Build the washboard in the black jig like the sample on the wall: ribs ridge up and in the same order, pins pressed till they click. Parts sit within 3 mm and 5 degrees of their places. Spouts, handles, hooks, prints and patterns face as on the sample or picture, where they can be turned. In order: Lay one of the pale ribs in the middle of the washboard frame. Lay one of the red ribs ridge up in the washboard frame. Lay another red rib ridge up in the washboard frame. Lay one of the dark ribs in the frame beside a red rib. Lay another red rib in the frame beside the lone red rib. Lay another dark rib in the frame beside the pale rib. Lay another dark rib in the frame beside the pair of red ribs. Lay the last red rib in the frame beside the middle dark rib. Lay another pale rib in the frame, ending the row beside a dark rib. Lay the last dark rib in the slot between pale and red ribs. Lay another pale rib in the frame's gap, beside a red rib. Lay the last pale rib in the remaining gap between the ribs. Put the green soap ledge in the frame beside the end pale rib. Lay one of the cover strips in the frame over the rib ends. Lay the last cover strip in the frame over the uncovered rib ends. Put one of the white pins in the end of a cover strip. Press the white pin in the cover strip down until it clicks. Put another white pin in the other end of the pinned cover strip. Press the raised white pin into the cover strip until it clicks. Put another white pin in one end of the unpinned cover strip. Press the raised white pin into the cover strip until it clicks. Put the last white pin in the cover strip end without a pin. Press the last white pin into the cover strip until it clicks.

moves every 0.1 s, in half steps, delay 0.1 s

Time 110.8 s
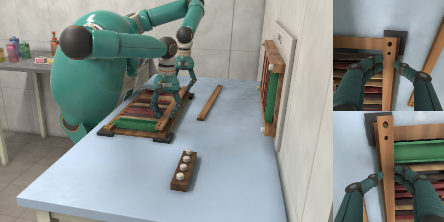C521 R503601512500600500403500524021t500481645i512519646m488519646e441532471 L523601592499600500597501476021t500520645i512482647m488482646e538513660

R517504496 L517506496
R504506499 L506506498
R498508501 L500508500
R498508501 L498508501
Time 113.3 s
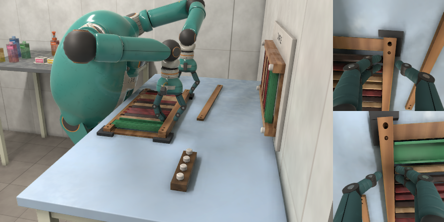C521 R506602511500600500403500524030t500476645i512523646m488523646e444534471 L525602592499600500597501477031t500524645i512476647m488476647e539514660

R538478544498502501500 L544476538500502500500i500501500
R556488566498504501500e593536520 L564486556500504500500
R567496578500504500500e602536531 L572494564500504500500
R569498584500504500500 L573498566500504500500
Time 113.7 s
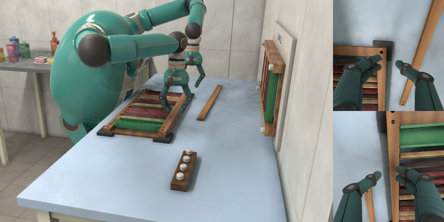C521 R513597520500600499403500525031t500475646i512523646m488523647e456539473 L534597599499600500597500476030t500524646i512476647m488477647e538512670

R569500584500504500500 L573500566500504500500
R569502584500504500500 L576502566502504499500e491506553
R569502581500504500500 L576502566502504499500e489502544
R565502579502504499500 L571502563500504500500e492510540
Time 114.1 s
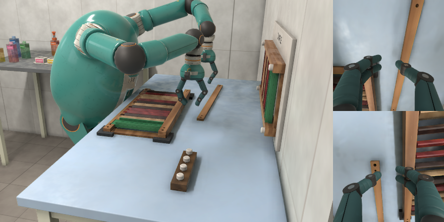C521 R529597538500600499404500528031t500475646i512523646m488523647e479546484 L551597614499600500596501473030t500524646i512477647m488477647e537514683

R558506572500504497500 L565506557500504500500
R548512557 L553514548
R535520539500502500500 L539522534502502499500
R522520524 L524524520
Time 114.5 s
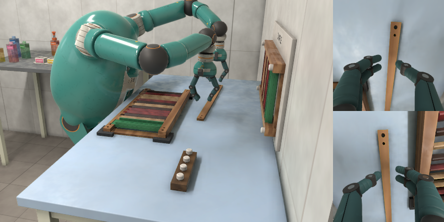C521 R542598554500600499405500531031t500475646i512523646m488523647e494549498 L565598626499600500595501470030t500524646i512477647m488477647e535517691

R510520510 L511520509
R502514503 L504514502
R498508501 L500508500
R500504500
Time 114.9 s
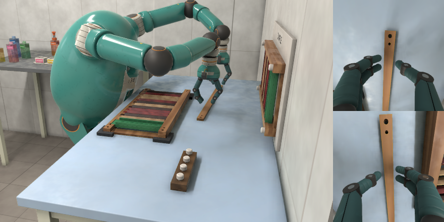C521 R545602557500600499405500531031t500475646i512523646m488523647e497551501 L568603629499600500595501469030t500524646i512477647m488477647e536520692

hold
hold
hold
R499516498t500497500i500503500m500503500 L499516498t500503500i500497500m500497500
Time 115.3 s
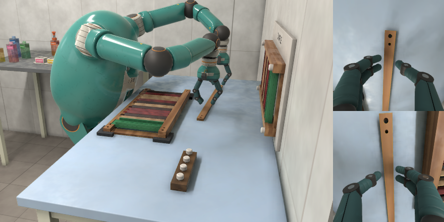C521 R545603557500600499405500531031t500475646i512523646m488523647e497551501 L568603629499600500595501470030t500524646i512477647m488477647e536520692

R499530498 L499532498499502498500
R499532498t500498500 L500534500
R500526500 L502526499
R500518500 L502518499
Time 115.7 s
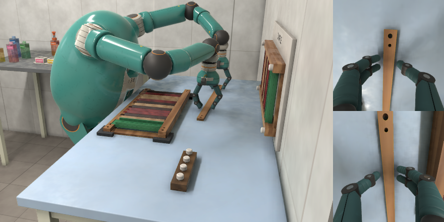C521 R545608557500600499405500531036t500473646i512526646m488526647e496554501 L568609629500600500595500469035t500527646i512474647m488474647e536522692

R500512500 L499512498
hold
L500506500
hold
hold
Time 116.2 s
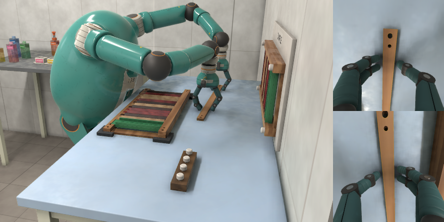C521 R545610557500600500405500531036t500473645i512526646m488526646e496555501 L568610629500600500595500469035t500527646i512474646m488474646e537524691

Rt500505500i500496500m500496500 Lt500494500i500505500m500505500
hold
Rm500496500
Rt500505500i500496500m500496500 Lt500494500i500505500m500505500
Rt500505500i500496501m500496501 Li500504500m500504500
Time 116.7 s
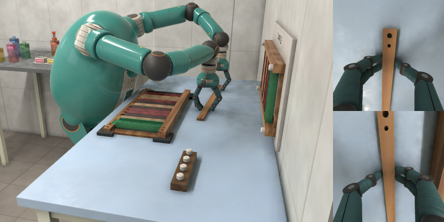C521 R545610557501600499405501531030t500476646i512523646m488523646e496555501 L568610629500600500595500469027t500523646i512478646m488478646e537524691

Rt500505500m500496501 Lt500494499i500504500m500504500
Rt500505500i500496500m500496500 L498506501500500503500t500497499i500501500m500501500
Rt500500499i500499500m500495500 Lt500492497i500505499m500505499
Rt500504498i500497499m500497499 Lt500487495i500509497m500509497
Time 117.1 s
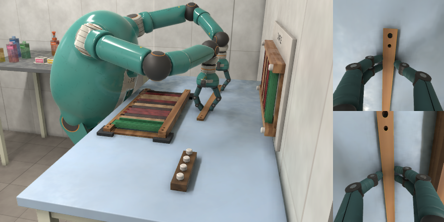C521 R545610557500600500405501531024t500479646i512520647m488520647e496555501 L568610629500600499595499469023t500520646i512480647m488480647e537524691

Rt500510497i500493498m500493498 Lt500485494i500510496m500510496
Rt500515495i500490497m500490497 Li500510497m500511497
Rt500515495i500489497m500490497 Li500510497
R502502499i500489496m500489496 L498502501
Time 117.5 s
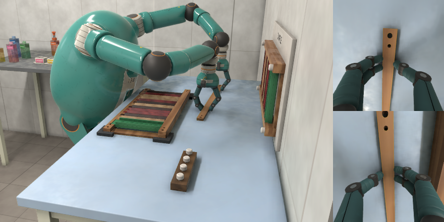C521 R545610557500600500405500531021t500481645i512519646m488519646e496555501 L568610629500600499595500469021t500519645i512481646m488481646e537524691

R502496499 L498494501
R502486499 L500484500
R499472498 L500472500
R499466498 L498468501
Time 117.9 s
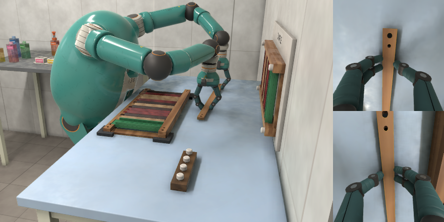C521 R545608557500600500405500531021t500481645i512519646m488519646e496554501 L568608629499600499595500469021t500519645i512481646m488481647e537523691

R500468500 L498468501
R500468500 L501468502e494480502
R500466500 L501468502e492478503
R500472500 L500472500
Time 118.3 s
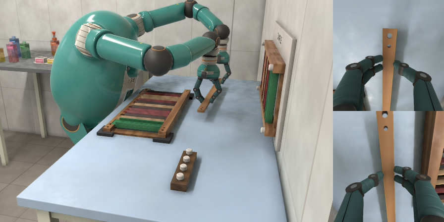C521 R545600557500600500405500531021t500481645i512519646m488519646e497551501 L568601629500600499595500469021t500519645i512481646m488481647e535519692

R499482498 L500482500502500499500
R500492500 L502492499
R500498500
hold
